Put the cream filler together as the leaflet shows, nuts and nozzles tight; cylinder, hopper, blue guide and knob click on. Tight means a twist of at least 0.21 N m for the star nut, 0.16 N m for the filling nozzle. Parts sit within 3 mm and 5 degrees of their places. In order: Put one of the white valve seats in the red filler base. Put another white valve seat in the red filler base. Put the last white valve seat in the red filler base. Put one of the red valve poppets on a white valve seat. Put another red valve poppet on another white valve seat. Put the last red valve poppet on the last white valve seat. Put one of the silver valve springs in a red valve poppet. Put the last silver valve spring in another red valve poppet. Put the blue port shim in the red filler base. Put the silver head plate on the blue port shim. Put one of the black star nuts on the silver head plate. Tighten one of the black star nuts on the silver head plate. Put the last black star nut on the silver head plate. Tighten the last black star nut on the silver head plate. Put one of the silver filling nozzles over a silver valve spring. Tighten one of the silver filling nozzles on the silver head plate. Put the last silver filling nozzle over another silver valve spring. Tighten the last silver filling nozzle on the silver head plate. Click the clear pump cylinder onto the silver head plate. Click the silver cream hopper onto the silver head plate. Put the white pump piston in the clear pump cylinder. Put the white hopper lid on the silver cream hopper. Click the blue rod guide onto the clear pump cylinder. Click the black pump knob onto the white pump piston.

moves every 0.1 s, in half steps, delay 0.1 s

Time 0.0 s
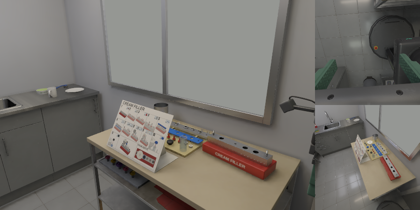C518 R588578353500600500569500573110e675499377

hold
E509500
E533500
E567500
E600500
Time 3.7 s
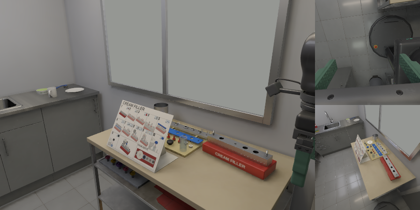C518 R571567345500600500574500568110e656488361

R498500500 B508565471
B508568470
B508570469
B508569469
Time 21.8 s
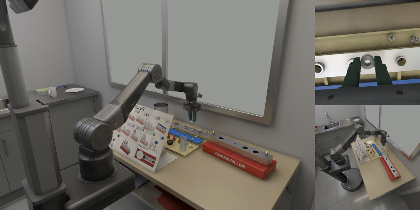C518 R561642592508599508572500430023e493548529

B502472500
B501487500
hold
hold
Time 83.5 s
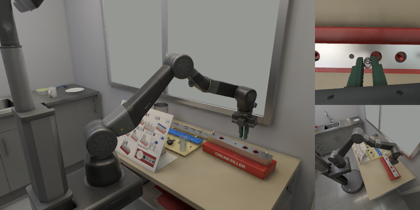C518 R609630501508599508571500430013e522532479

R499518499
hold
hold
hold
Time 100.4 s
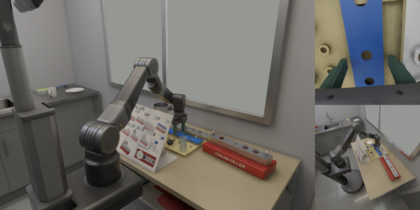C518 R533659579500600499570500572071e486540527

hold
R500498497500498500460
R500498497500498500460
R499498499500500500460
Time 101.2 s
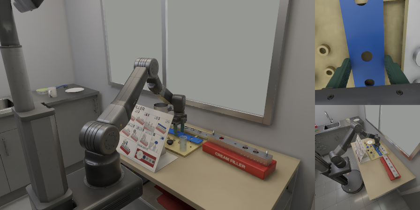C518 R532659580501600500569500572057e485540527

R500498497500500500490
hold
hold
hold
hold
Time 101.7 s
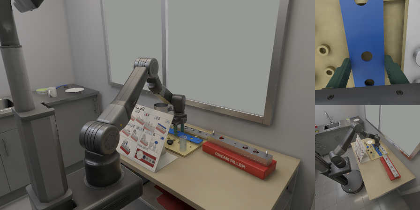C518 R533659579501600500569500572057e485540527

R500480497
R500458497
R501426499
R506402494
R517392483
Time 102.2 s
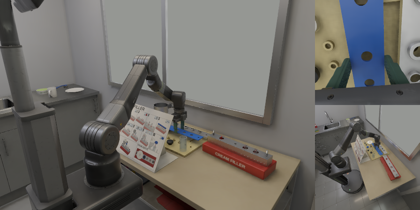C518 R533649579501600500569499572057e483532523

R529398467499502501500
R548420449
R565442432500504500500
R574468422
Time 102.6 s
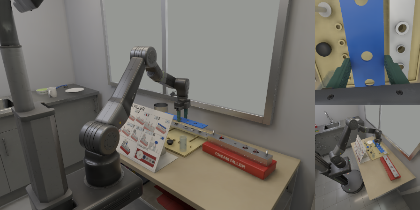C518 R541630571500600500570500571057e485523513

R579484417500504500500
R579494417500504500500
R579496417500504500500
R579496417499504499500
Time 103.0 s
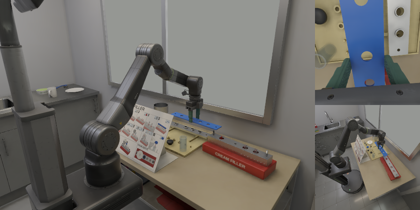C518 R557626554500600500572500569057e494522504

R579496417499504499500
R579496417
R579496417500504500500
R579496417
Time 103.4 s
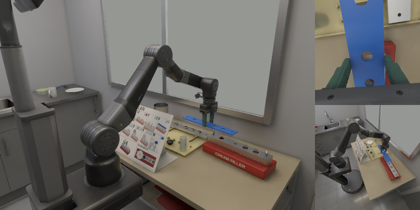C518 R575626537500600500574500568057e504523497

R579498417499504499500
R577498419499504499500
R576498420500504497500
R572506425
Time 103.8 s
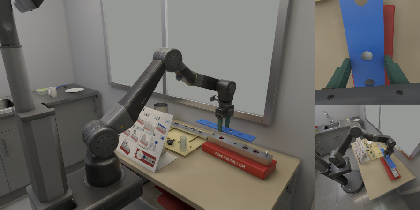C518 R592626519500600499576500565057e514528489

R563514433500504500500
R539524459
R514526486
R499516499
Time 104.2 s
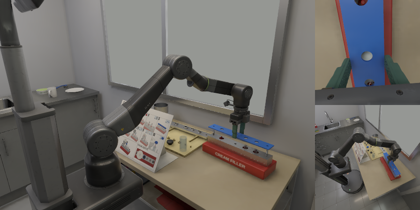C518 R603630508500600500577500564057e521534486

hold
R497498500
hold
hold
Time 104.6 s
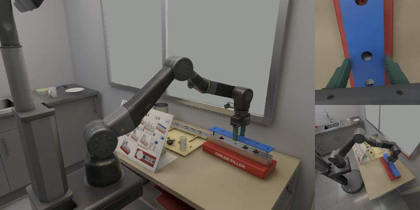C518 R603632508500600499577500564057e521535486

hold
R496496502
R494496503
hold
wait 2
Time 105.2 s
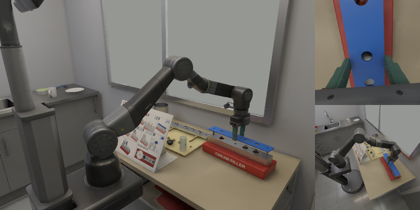C518 R603632508500600499577500564057e521534486

R497504500
R497510500
R497510497
R496504496
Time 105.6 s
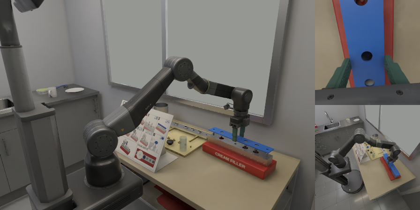C518 R603633508500600499577500564057e522535486

R497500500
R499500504
R497500503
R493500499
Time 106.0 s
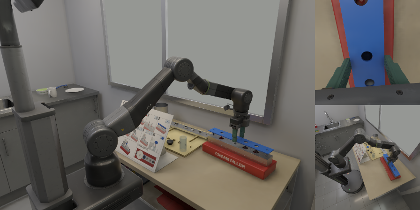C518 R603634508500600499577500564057e522536486

R494502497
R496508499
R499510499
R500510500
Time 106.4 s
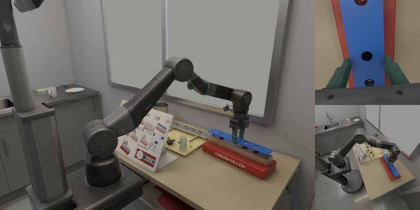C518 R603636508500600499577500564057e522536486

R500506500
R497506500
R497502503
R499500504
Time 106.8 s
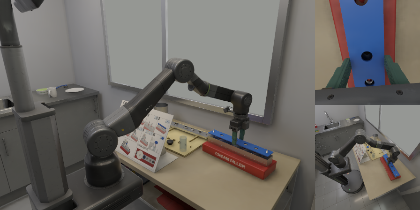C518 R603637508500600499577500564057e522537487

R497498500
R493498496
R497498497
R501498501
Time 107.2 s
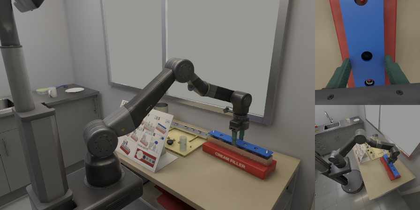C518 R603638508500600500577500564057e522537487

R499498499
R496498496
R497496497
R501498501
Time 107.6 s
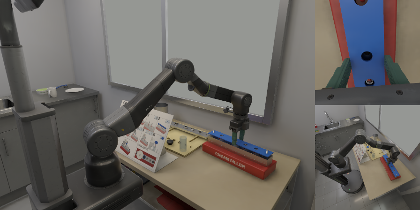C518 R603638508500600500577500564057e523537486

R500500503
R497502500
hold
hold
